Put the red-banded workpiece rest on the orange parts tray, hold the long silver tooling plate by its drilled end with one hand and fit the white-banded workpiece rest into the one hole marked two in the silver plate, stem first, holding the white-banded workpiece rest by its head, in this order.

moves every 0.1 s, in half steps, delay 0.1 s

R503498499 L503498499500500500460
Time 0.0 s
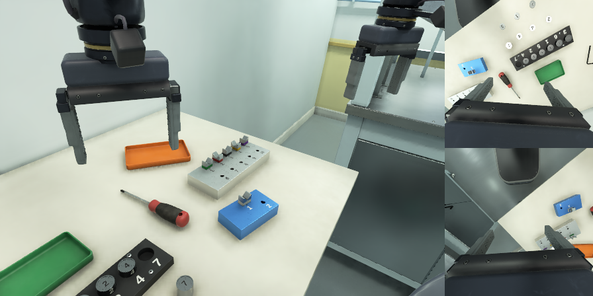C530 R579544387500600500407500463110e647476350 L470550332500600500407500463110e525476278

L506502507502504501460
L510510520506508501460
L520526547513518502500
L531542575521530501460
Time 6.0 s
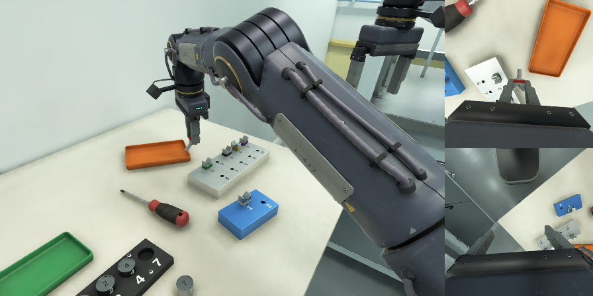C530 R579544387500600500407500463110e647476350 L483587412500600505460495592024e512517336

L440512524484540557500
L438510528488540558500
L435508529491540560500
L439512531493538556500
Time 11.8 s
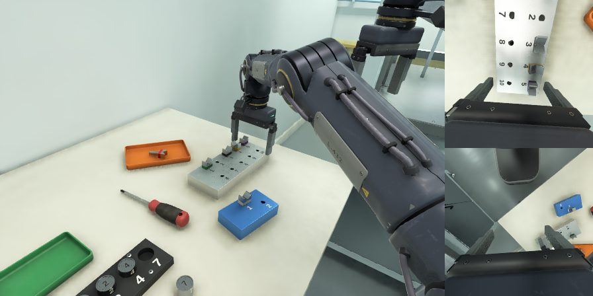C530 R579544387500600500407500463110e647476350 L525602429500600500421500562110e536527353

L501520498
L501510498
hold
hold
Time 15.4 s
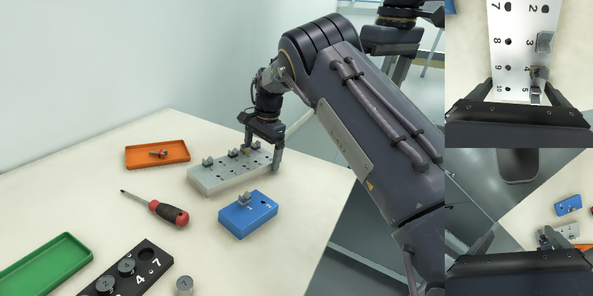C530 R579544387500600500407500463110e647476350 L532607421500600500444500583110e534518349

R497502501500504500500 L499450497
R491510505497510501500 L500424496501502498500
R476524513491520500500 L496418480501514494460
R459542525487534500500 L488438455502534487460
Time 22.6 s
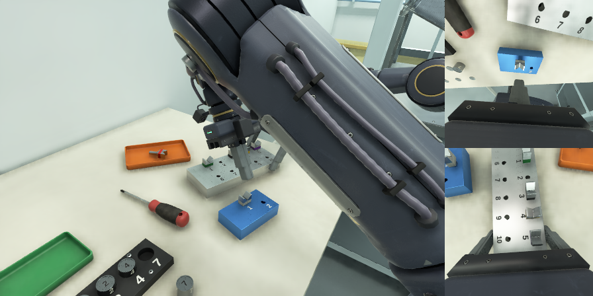C530 R531607420459587471442500581100e608536383 L517585367534586463574500567000e503505316

L503498499500500500540
L502498496500500500540
L502498496500500500528
hold
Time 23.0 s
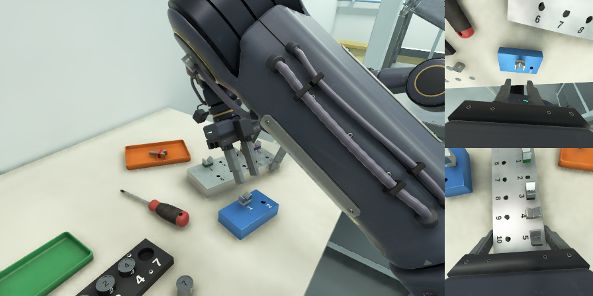C530 R531607420459587471442500581100e608536383 L517585367534586463574500567041e503505316

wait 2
L503500499
L503508499
L503520499
L503538499
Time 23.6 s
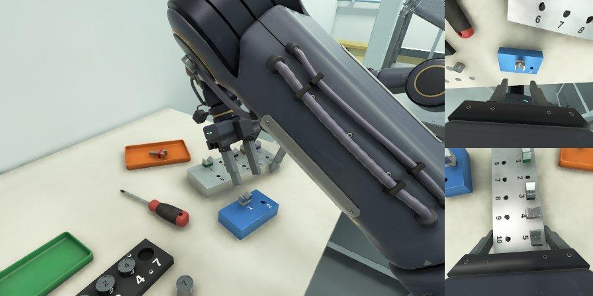C530 R531607420459587471442500581100e608536382 L517585367534586463574500567047e503505316

L503552499
L504554497501500503500
L502544496
L501530498
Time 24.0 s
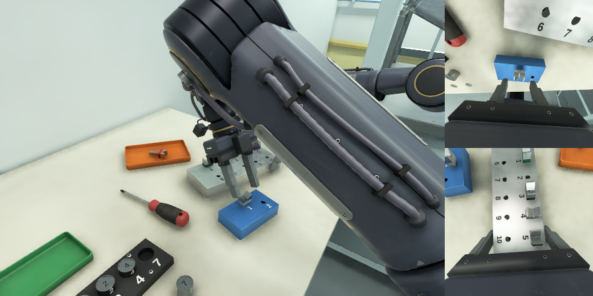C530 R531607420460587471442500581100e608536383 L517595367534586463574500567047e502509318

L501520498
L503510499
hold
hold
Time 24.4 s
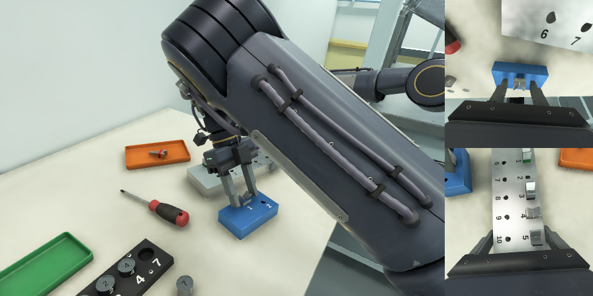C530 R531607420460587471442500581100e608536382 L517600367533587463574500567047e501511319

L503498499500500500460
L503498499500500500460
L503498499500500500460
L503498499500500500461
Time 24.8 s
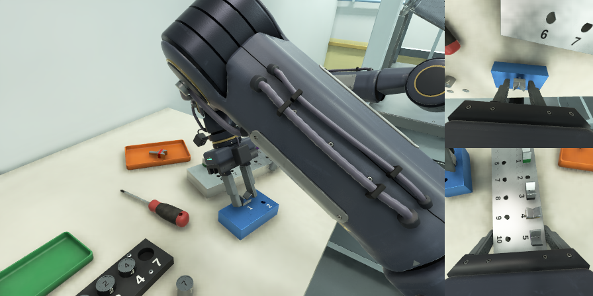C530 R531607420460587471442500581100e608536382 L517600367533587463574500567032e501512319

hold
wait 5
L501490498
L501482498
L501476498
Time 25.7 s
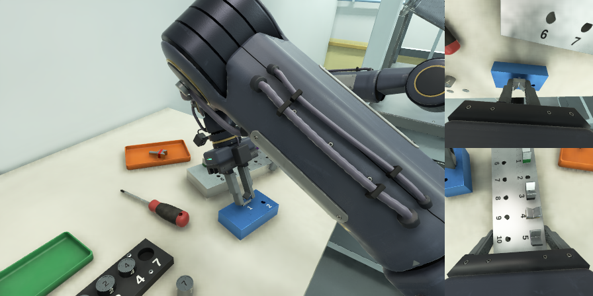C530 R531607420460587471442500581100e608536382 L517599367534587463574500567024e501511319

L503474499
L503472499
L503470499
L501460498
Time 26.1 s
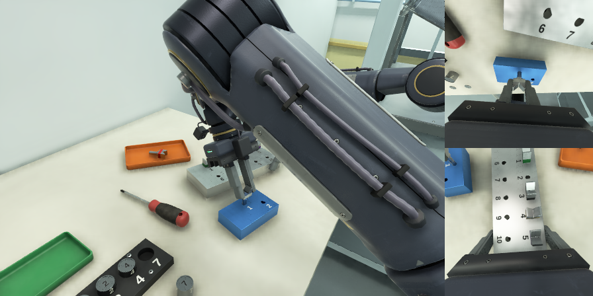C530 R531607420460587471442500581100e608536382 L517595367533587463574500567024e502509318

L503452499
L502456501
L503466499
L503482499
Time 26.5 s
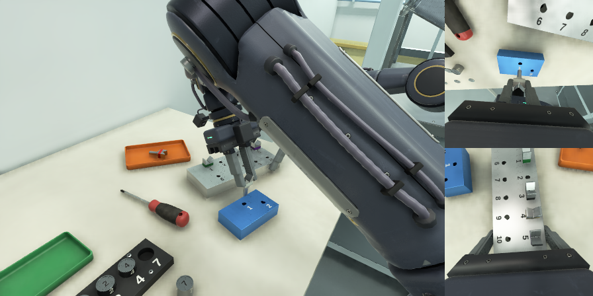C530 R531607420460587471442500581100e608536382 L517586367533587463574500567024e503505316

hold
L503498499
hold
hold
L500496504500494500500
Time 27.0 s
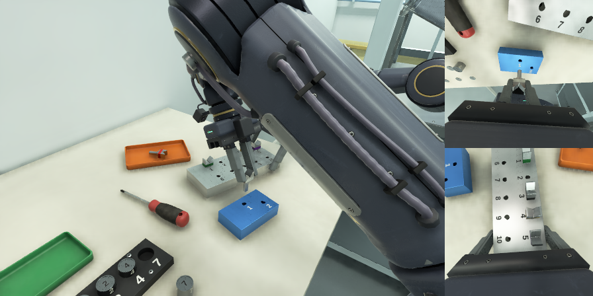C530 R531607420460587471442500581100e608536382 L517584367533587463574500567024e503505316

L498496514500484500500
L494496531500468500500
L491494547500454500500
L488494558500442500500
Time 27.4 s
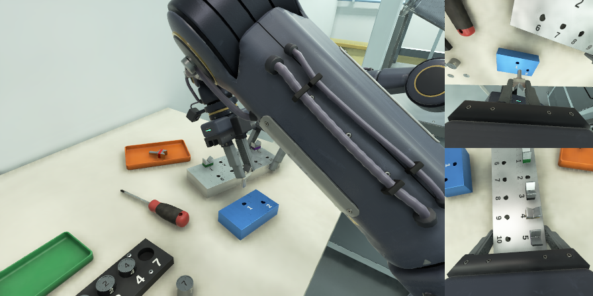C530 R531607420460587471442500581100e608536382 L516584371539587468563500578024e503506316

L487494565502436501500
L483494567502432501500
L483494569500430500500
L482496567500432500500
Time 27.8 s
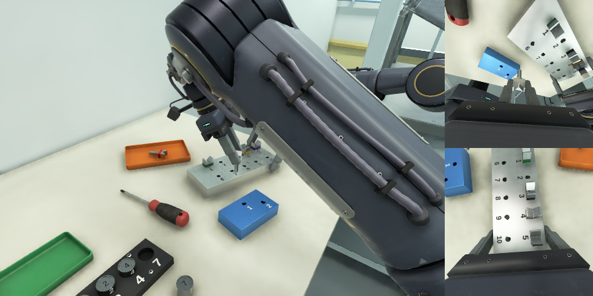C530 R531607420460587471442500581100e608536382 L512583387550586492516500599024e502509319

L481496568502432501500
L481496568502434501500
L479496567500434500500
L481498564500436500500
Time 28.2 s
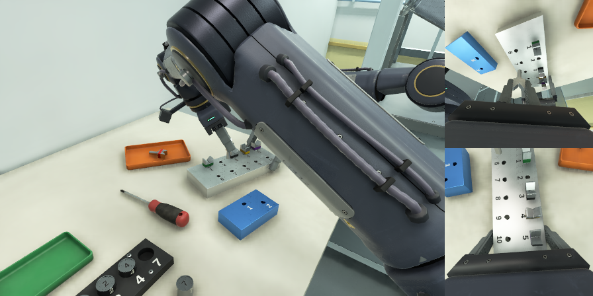C530 R531607420460587471442500581100e608536382 L507583401548586516469500595024e502510320

L482506556499442502500
L487524536501462503500
L495540520502480501500
L500540504500492500500
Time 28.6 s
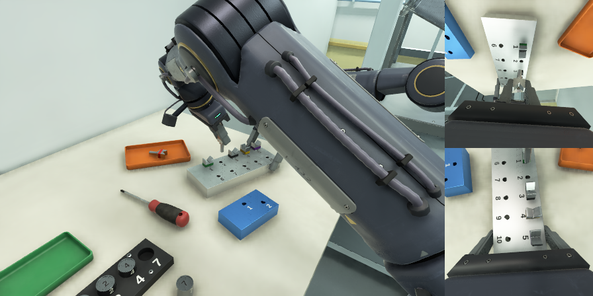C530 R531607420460587471442500581100e608536382 L504587409541587529443500582024e503511322

L502526501
L503510499
hold
L502498496
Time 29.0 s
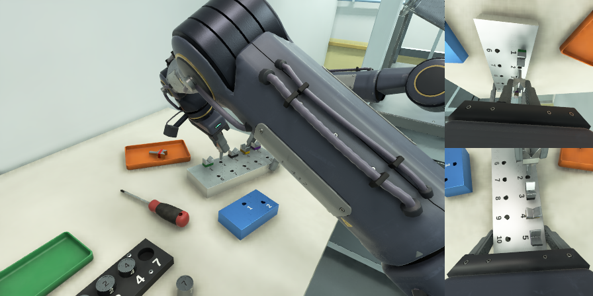C530 R531607420460587471442500581100e608536382 L504591410540587529441500581024e503512323

hold
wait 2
L503498499
L503502499
L503506499
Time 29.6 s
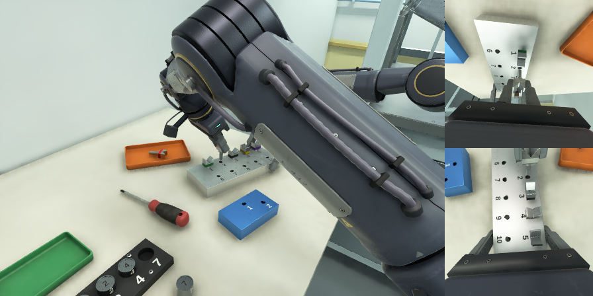C530 R531607420460587471442500581100e608536382 L504592410540587529441500581024e503512323

L503510499
L501510498
L501510498502500501500
L501508498
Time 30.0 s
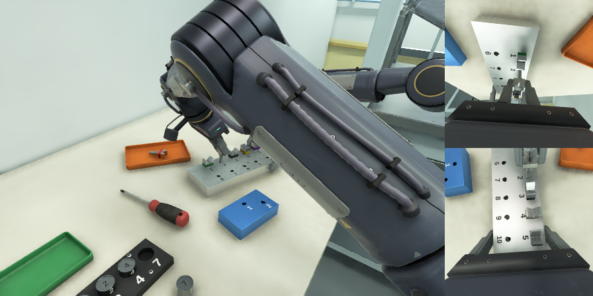C530 R531607420460587471442500581100e608536382 L504594410541587529441500581024e502513323

L503510499
L503510499
L503510499
L503510499
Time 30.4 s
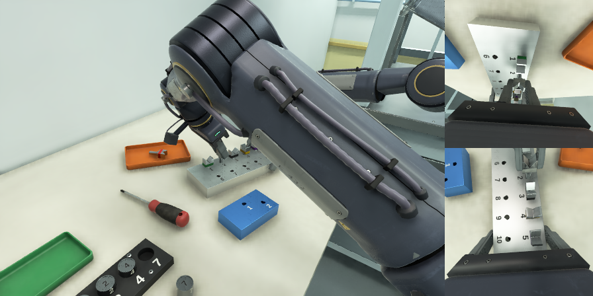C530 R531607420460587471442500581100e608536382 L504596410540587529441500581024e502514323

L503508499
L503508499
L503508499
L503510499
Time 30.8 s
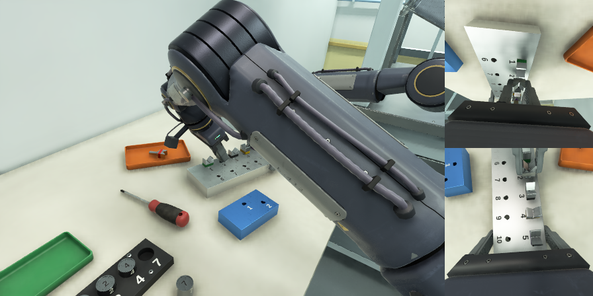C530 R531607420460587471442500581100e608536382 L504598410540587529442500581024e501515323

L503508499
L503506499
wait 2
L503498499
hold
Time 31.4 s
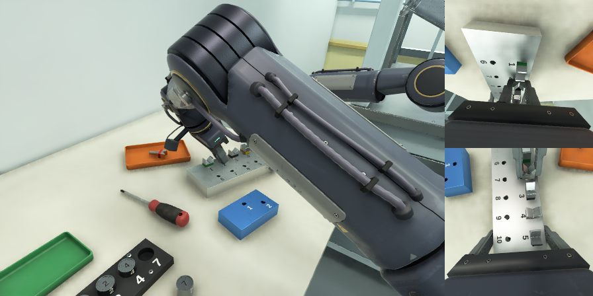C530 R531607420460587471442500581100e608536383 L504600410540587530441500581024e501516324

hold
hold
R502498496500500500510 L503498499500500500521
hold
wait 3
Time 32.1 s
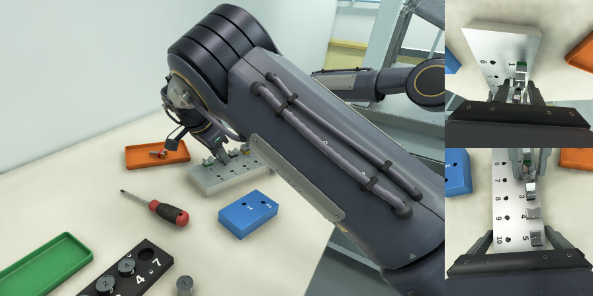C530 R530607420460587471442500581110e608536382 L504600410540587529441500581045e501516324

hold
R504494500 L503492499
R504482500 L503480499
R503462499 L503460495
R502438496 L502432486
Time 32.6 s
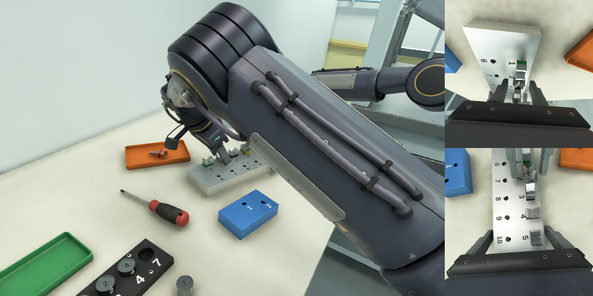C530 R531606420460587471442500581110e608535382 L504598410541587529441500581045e501516324

R510418494 L502412468
R527412491 L503412442
R545418484 L503432428
R561428478 L502452439
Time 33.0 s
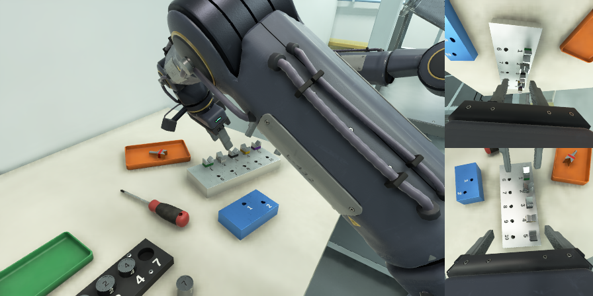C530 R532592419460587471442500581110e611525381 L504583403540587530441499581045e503505316

R566440478 L503472461
R552462485 L503488484
R531478490 L503496495
R513490495500500500500
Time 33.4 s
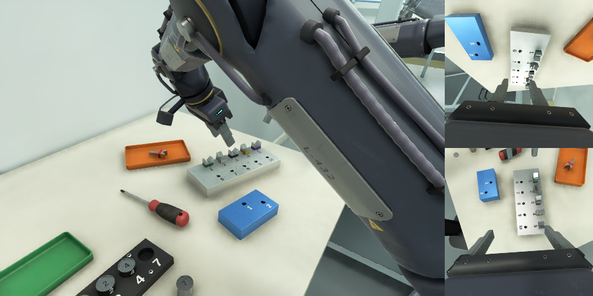C530 R544580415459587472442500581110e622509379 L504577395540587530441499581045e504498308

hold
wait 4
R503500499
hold
hold
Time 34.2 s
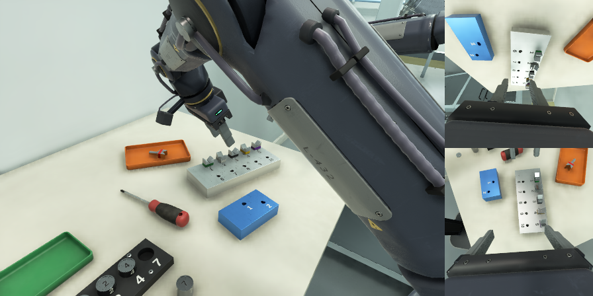C530 R545579415459587471442500581110e623507378 L504577395540587529442500581045e504498307

hold
hold
hold
hold
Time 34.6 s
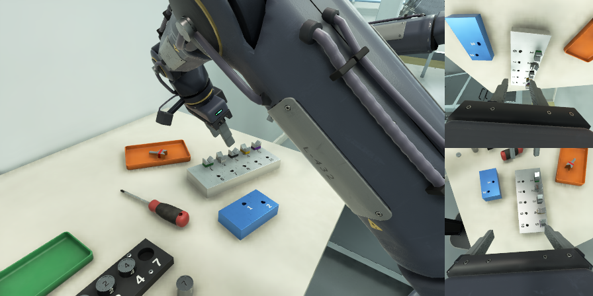C530 R545579415459587471442500582110e623507379 L504577395540587529442500581045e504498307

hold
hold
hold
hold
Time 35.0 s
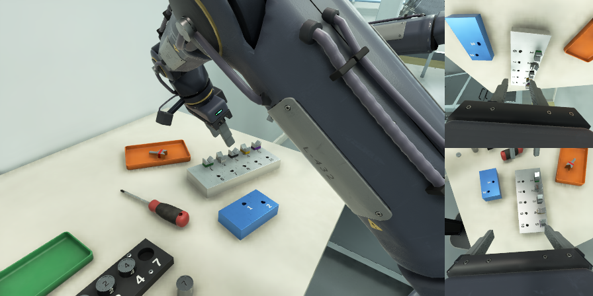C530 R545579415459587471442500582110e623507378 L504577395540587529442500581045e504498307

done
